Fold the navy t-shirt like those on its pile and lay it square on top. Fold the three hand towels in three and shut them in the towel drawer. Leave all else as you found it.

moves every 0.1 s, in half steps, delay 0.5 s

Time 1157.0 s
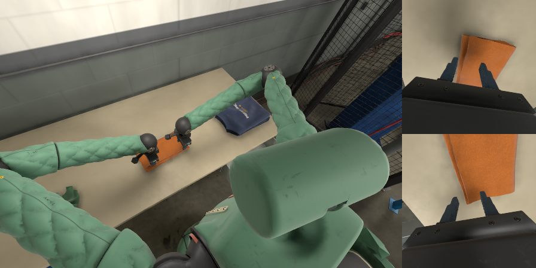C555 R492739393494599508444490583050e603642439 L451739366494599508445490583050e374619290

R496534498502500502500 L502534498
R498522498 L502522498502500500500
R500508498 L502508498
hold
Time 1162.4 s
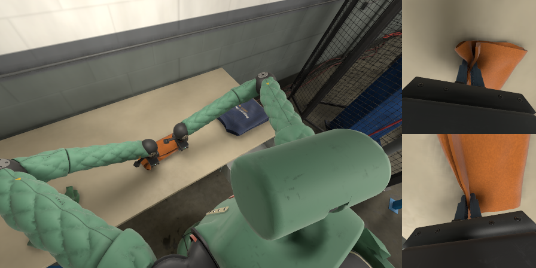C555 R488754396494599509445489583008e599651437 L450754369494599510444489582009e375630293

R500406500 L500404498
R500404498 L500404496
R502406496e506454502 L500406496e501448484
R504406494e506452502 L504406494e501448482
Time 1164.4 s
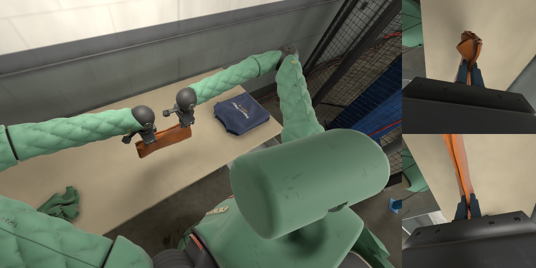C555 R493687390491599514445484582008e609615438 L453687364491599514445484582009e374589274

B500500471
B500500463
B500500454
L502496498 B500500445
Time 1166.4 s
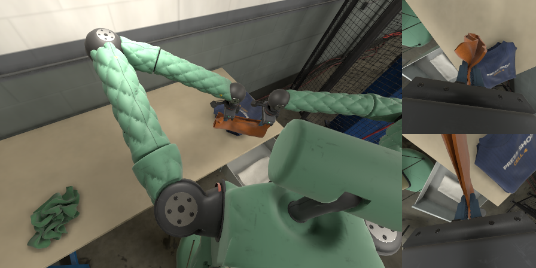C555 R600687398502599516514483598008e719615356 L553687405502599517514483598009e434589392

B500500480
B500500490
hold
hold
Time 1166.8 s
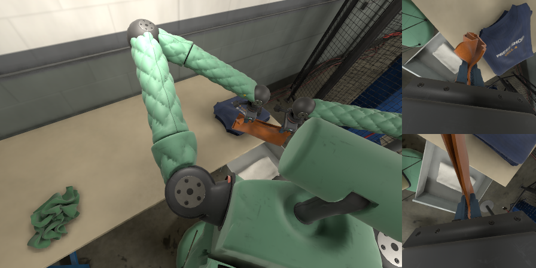C555 R622687390505599516529483594008e734615326 L577687404505599516529483594009e459589411

hold
hold
R500498498500500500500 L500498498500500500500
hold
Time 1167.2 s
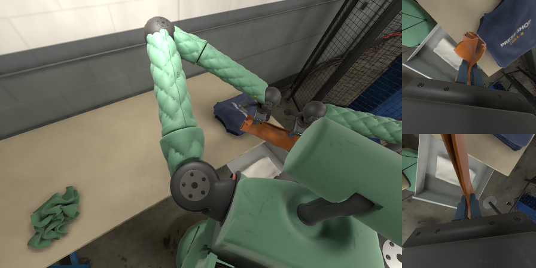C555 R633687384506599515536483592008e738615315 L589687402506599516536483592009e469589417

hold
hold
hold
hold
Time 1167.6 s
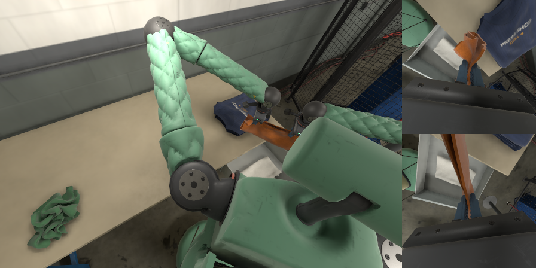C555 R633687384506599515536483592008e738615315 L589687402506599516536483592009e469589417

R500496498500498500500 L498496496500500500500
R504496498500496500500 L500498492500498500500
R508498502500492500500 L504498488502492500500
R512500504502488500500 L505500482502488500500
R516502505502484500500 L507502476500484500500
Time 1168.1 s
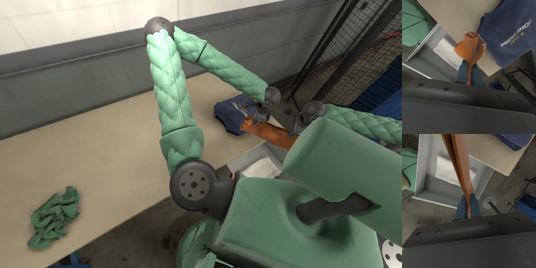C555 R633687384506599515536484592008e738615315 L589687402506599516535483592009e469589417

R520506505500480500500 L511506472500480502500
R522510509500474500500 L513508466500474502500
R524512511502470498500 L515512461500470500500
R522516513502468498500 L517518459500468498500e554506512
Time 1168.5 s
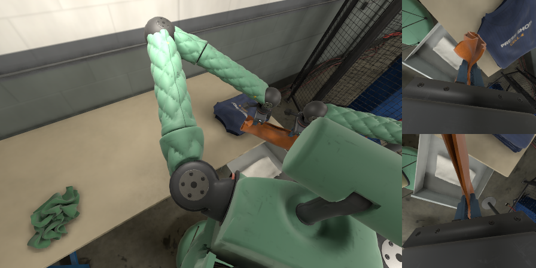C555 R634687385505599515533484593008e739615314 L589687401506599516532483593009e470589417

R518520513500466500500 L519522457500466500500
R516526513500466500500 L519526457500464500500
R514532514502466500500e502516496 L519532459500464500500
R512540514502466500500 L519540459500466500500
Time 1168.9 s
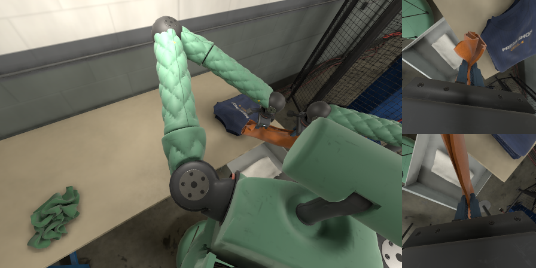C555 R638689386503599517518483597008e741617309 L592688395503599517518483597009e477589419

R509544516500466500500 L519546461500466500500
R505552518500466500500 L519552463500464498500
R501560518500468500500 L517560465500466498500e562548512
R497566516500472498500 L513566472500472500500
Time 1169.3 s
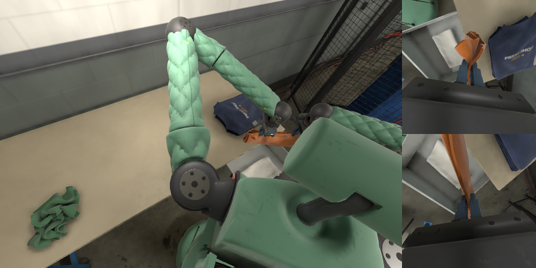C555 R642693389499599517497483599008e743620306 L595693388499598517498483598009e490590421

R494566512502478498500 L509566482500478500500
R494568510502484500500 L504570488500482500500
R492568510502488500500e489532522 L502570490502486498500
R492570508500488500500 L502570494502488498500e526556505
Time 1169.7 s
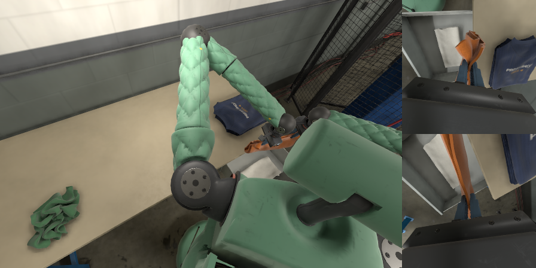C555 R645704393494598516470483594008e743625306 L601704379494598516470483594009e503597424

R492568508500488500500 L500570496500488500500e520556505
R492570508 L498570498500492500500e518554503
R492572508 L496572500
R492566508 L494566504
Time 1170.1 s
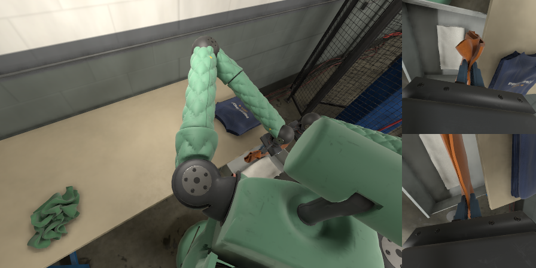C555 R645719397492598515454483587008e742632309 L604719374491598515455483587009e513608426

R490562506 L490564506
R492558506 L490558506
R494548506 L492548506e502534500
R494538504 L492540506e502524500
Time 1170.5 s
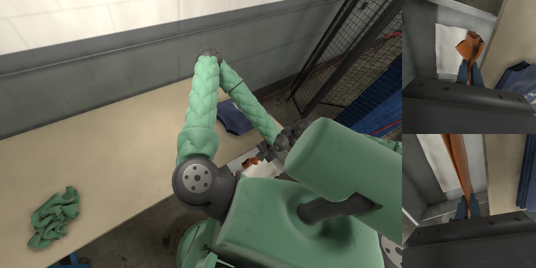C555 R644735399490598514448483584008e739638313 L604735374490598515448482584009e518620427

R494528502 L494528504
R498518502 L494518504
R498510500 L494510502
L496502500
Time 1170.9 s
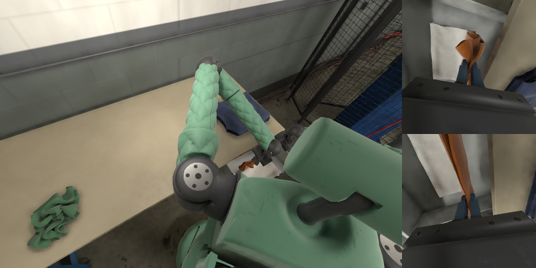C555 R642749401490598514449483584008e736647317 L603749375490598515448482584009e519630427

hold
hold
L498498498
R498498500
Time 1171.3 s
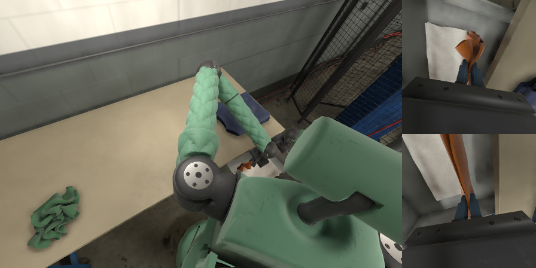C555 R642756402490598514449483584008e735650318 L602756377490598515448482584009e519634427

R498500500 L498500498
R496504500 L496504500
R496512500502498498500 L496512500
R496522502 L496522500502498500500
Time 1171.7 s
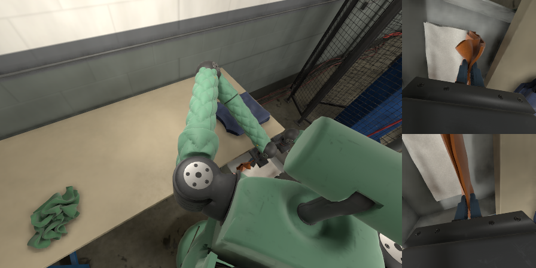C555 R642757402490598515449482584008e734651319 L602757377491598515448482584009e519635427

R498532500504498502500 L498532498504498502500
R500538498508498504500 L500538496506498504500
R508544486510498506500 L504544488510498506500e548536490
R511546476514500508500 L511546476514498508500e568540486
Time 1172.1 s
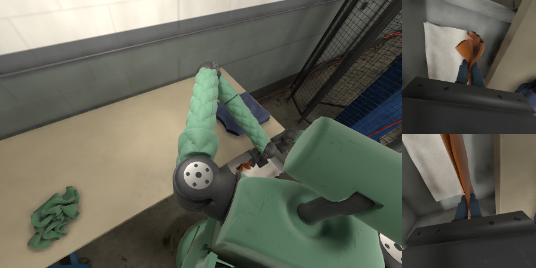C555 R642758402490598515449482584008e734651319 L602758377491598515448482584009e519635427

R517546467516500509500 L517548467516498509500e581548479
R519542465516500509500 L519544465518498509500e573560475
R521540463516500509500 L519542463518500509500e549584474
R521538461516500509500 L521538461516500509500e551582470
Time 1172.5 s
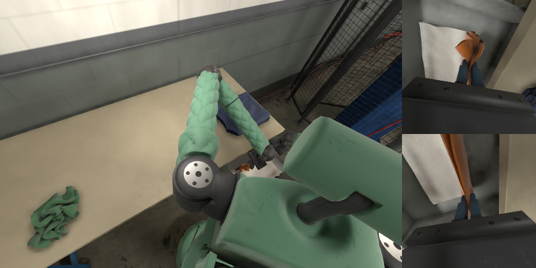C555 R642765402489598518448479583008e734656318 L602765377489598517448480583009e522640426

R523536459516500509500 L521536459516500509500
R525534459516500509500 L525532459516500509500
R525532457516500509500 L525532457516500509500
R523528459516500509500 L521528459516500509500
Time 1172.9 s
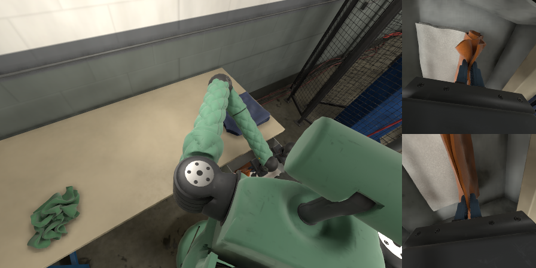C555 R645775396483595527450468580008e738663307 L606775371483595527449468580009e537650422

R519522465514500508500 L517522465516500509500
R513516474512500506500 L513516472512500508500
R509512480510500506500 L509510480508500506500
R506506488 L504506488506500504500
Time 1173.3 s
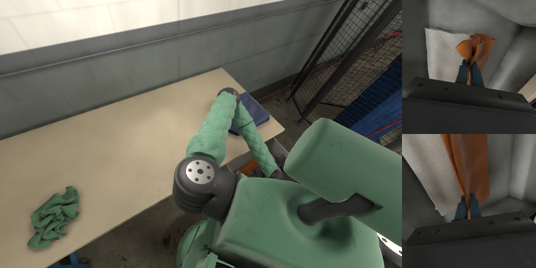C555 R650783388477590538452456576008e742669293 L611783363477590537452456576009e550664416

R502500494504500502500 L500502494
hold
hold
hold
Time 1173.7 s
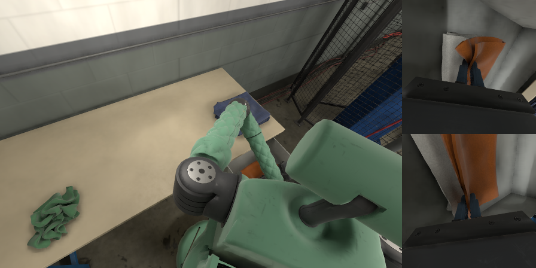C555 R655789381472584546455446571008e744674280 L615789356471584546455445571008e563672408

hold
hold
hold
R500496496500500500513 L500496496502498500512
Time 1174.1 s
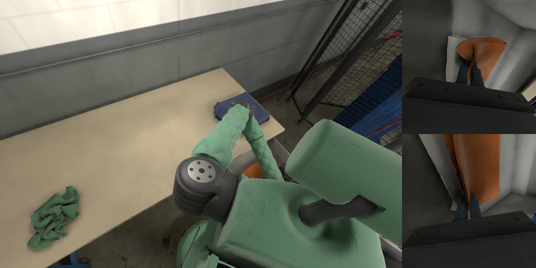C555 R656790379470582549456443569008e744675276 L616790354470582548456443570008e565673406

R502494494500500500523 L502494494502500500522
R502492494 L502492494
R502492492500500500522 L502492494500500500506
R502492492 L502492494
R500494494 L502492494
R498496496
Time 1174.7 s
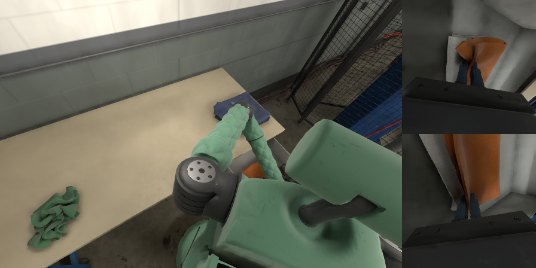C555 R656790379470582549456443569008e745675276 L616790354470582548456443569008e566673405

hold
hold
hold
hold
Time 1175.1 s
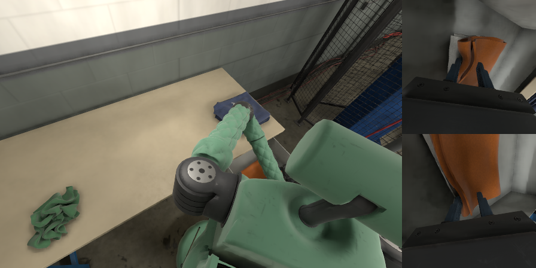C555 R657789377470582549456443569036e745674274 L617789352470582549456443569036e567673405

R500496496498500498500 L498498496498500498500
R500496494496500496500 L500498494494500496500
R502496492490500492500 L502498492488500492500
R504498490482500489500e498472548 L504498490484500491500
R506496488475500485500e496466560 L506498488478500487500
R507496484471500481500e494468562 L507498484471502481500
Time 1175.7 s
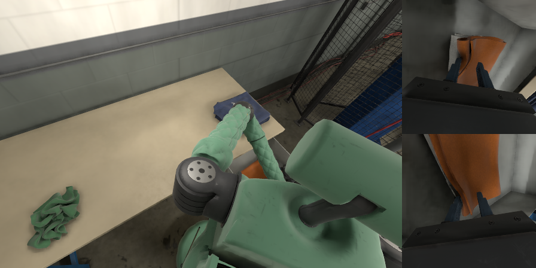C555 R657789377470582549456443569036e745673274 L617788352470582549456443569036e567673405

R509492476467500481500e492470560 L511492478467502479500
R511484474467500479500e492468558 L513486476467500479500
R509480480473500483500e492472550 L509480480473500483500
R506476486478500487500 L504476488480500487500
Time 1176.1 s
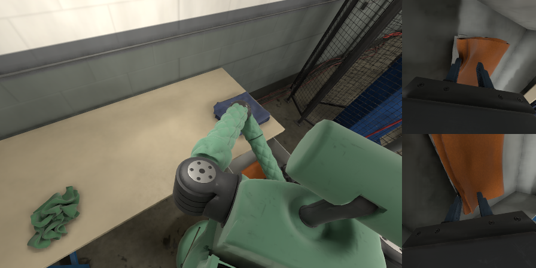C555 R658789375474587542454450573036e746670278 L618789351474587542454450573036e563673407

R502472494486500490500 L500472494488500492500
R498468498 L498470498494500496500
R496468500498500498500 L496468500
R496464502 L496464502498500498500e492476510
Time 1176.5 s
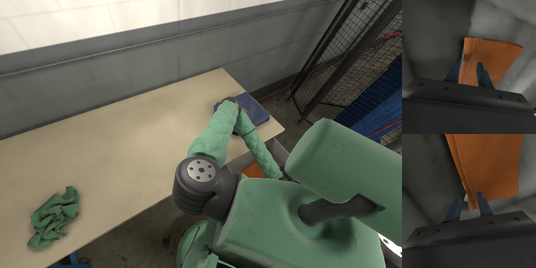C555 R661787371487597522449474582036e745663289 L621787347487597521449475582036e550673412

R494462504498500498500 L496462504
R494460504 L494462504
R492460504498500500500 L494462504
R494462504498500500500 L494462504498500500500
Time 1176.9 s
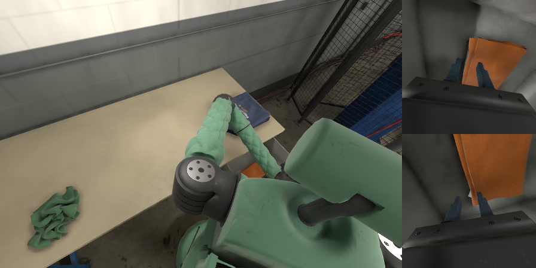C555 R661782370493599512447487584036e744659294 L621782345493599511448487584036e543672415

R494462504498500498500 L494462504
R496462504 L494464506
R494464504 L494466504500500498500e492476508
R494466504 L494466504e492474508
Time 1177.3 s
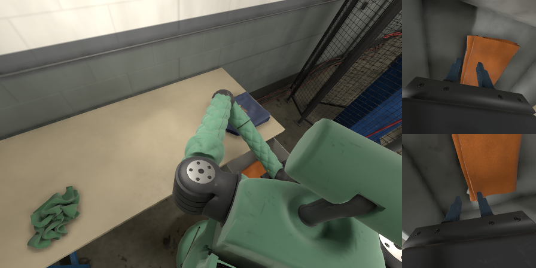C555 R661775371494599511447488584036e745655294 L621775346494599510448488584036e541666417

R494466506 L494466504
R494466506502500500500 L492466506502500502500
R492466506502500502500 L492466506
R492464506e498486508 L492466508
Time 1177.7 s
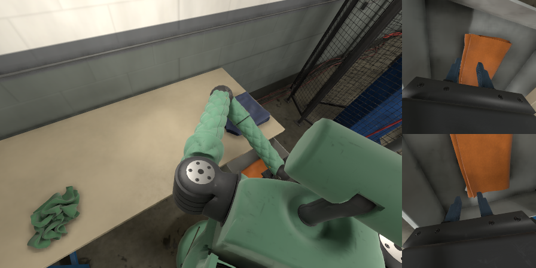C555 R660767372495599510447489584036e746652294 L620767347494599509448489584036e539662419

R490466508e498484512 L492468508
R490466510e498486512 L492466508
R492466508e500486508 L492466508
R492466508502500500500 L492466508502500502500
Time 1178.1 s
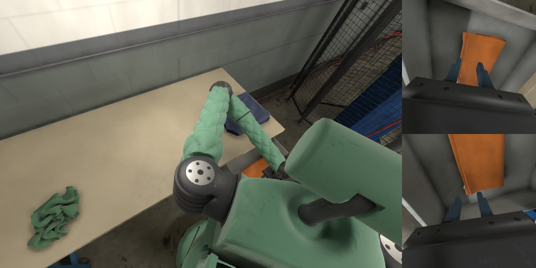C555 R659761373495599510447489584036e746649294 L619761348494599509448489584036e537656421

R490466508 L490466508
R490466508 L490468508
R490468510 L490470510
R490470510 L490470510
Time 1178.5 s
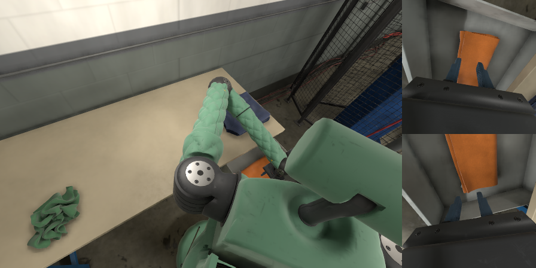C555 R658753375494599510447488584036e747645294 L618754351494599510448488584036e535651423

R492474508502500502500 L492474508502500500500
R492476506 L494476506e496482502
R494482504 L494482504e496484502
R494486504 L494486504
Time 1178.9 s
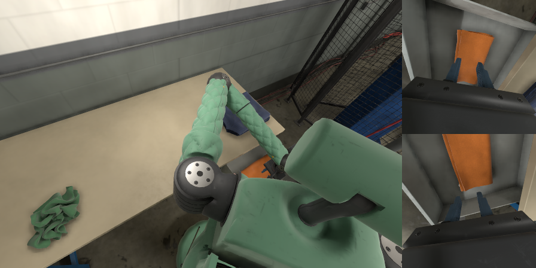C555 R656747377494599511447487584036e747642295 L616747353493599511448487584036e533646424

R496490502 L494490502
R496492502 L496492502
hold
hold
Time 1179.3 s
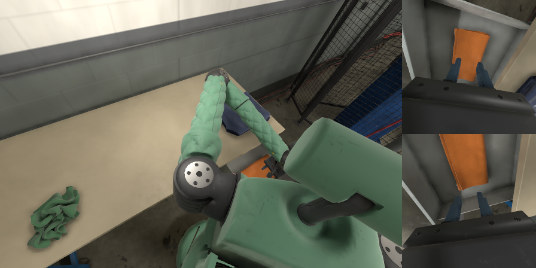C555 R655742379493599512447486584036e747640295 L615742355493599512448486584036e531642425

hold
hold
R498492498 L498492498
R498488498 L496486500
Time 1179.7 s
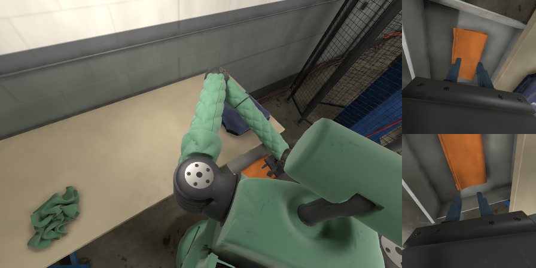C555 R655740381493599512447486584036e747640296 L615740356493599512448486584036e530640425

R498482498498502498500 L496476502500502500500
R496474498498504498497 L494468502498504500500
R498464500498504500500e500482504 L492454504498504500500
R498458500498506500500 L488444506498504500500
R498452500496506498500 L484434513498506498500
R500448498496506498500 L481430517496508498503
